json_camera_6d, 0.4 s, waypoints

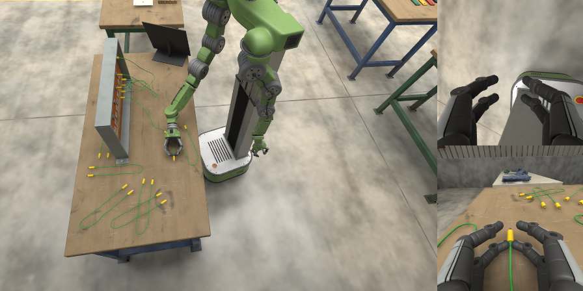R -264 52 1382, 8 98 -19, -99 6 -13, 21, tips 18 -19 146, 18 18 146, -18 9 143, -18 -9 143. L 315 53 1777, 22 48 85, -90 43 -1, 40, tips 18 28 147, 18 -28 147, -18 -28 147, -18 28 147. Base. Camera 2112, 8 -49 -87
{"right": {"position": [-0.264, 0.052, 1.382], "rotation": [0.112, -0.199, -0.974, -0.991, 0.055, -0.125], "gripper": 0.021, "thumb": [0.018, -0.019, 0.146], "index": [0.018, 0.018, 0.146], "middle": [-0.018, 0.009, 0.143], "ring": [-0.018, -0.009, 0.143]}, "left": {"position": [0.315, 0.053, 1.777], "rotation": [0.373, 0.765, -0.525, -0.902, 0.431, -0.013], "gripper": 0.040, "thumb": [0.018, 0.028, 0.147], "index": [0.018, -0.028, 0.147], "middle": [-0.018, -0.028, 0.147], "ring": [-0.018, 0.028, 0.147]}, "base": [0.000, 0.000, 0.000]}

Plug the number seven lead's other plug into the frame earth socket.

{"right": {"position": [-0.264, 0.050, 1.378], "rotation": [0.115, -0.198, -0.973, -0.990, 0.062, -0.129], "gripper": 0.021, "thumb": [0.018, -0.019, 0.147], "index": [0.018, 0.019, 0.146], "middle": [-0.018, -0.007, 0.135], "ring": [-0.018, 0.007, 0.135]}, "left": {"position": [0.315, 0.053, 1.777], "rotation": [0.376, 0.764, -0.525, -0.902, 0.432, -0.018], "gripper": 0.040, "thumb": [0.018, 0.028, 0.147], "index": [0.018, -0.028, 0.146], "middle": [-0.018, -0.028, 0.146], "ring": [-0.018, 0.028, 0.146]}, "base": [0.000, 0.000, 0.000]}
